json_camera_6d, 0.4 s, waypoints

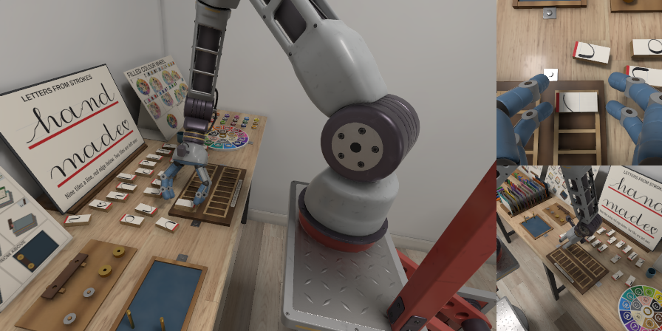R -178 86 702, -17 99 -2, -98 -16 7, 65, tips 18 -40 147, 18 40 146, -18 40 147, -18 -41 146. Base. Camera 521, 9 -84 -54
{"arm": {"position": [-0.178, 0.086, 0.702], "rotation": [-0.068, -0.028, -0.997, -0.984, -0.164, 0.072], "gripper": 0.065, "thumb": [0.018, -0.040, 0.147], "index": [0.018, 0.040, 0.146], "middle": [-0.018, 0.040, 0.147], "ring": [-0.018, -0.041, 0.146]}, "base": [0.000, 0.000, 0.000]}

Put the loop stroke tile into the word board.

{"arm": {"position": [-0.241, -0.005, 0.800], "rotation": [-0.073, 0.009, -0.997, -0.984, -0.163, 0.071], "gripper": 0.065, "thumb": [0.018, -0.040, 0.147], "index": [0.018, 0.040, 0.146], "middle": [-0.018, 0.040, 0.147], "ring": [-0.018, -0.041, 0.146]}, "base": [0.000, 0.000, 0.000]}
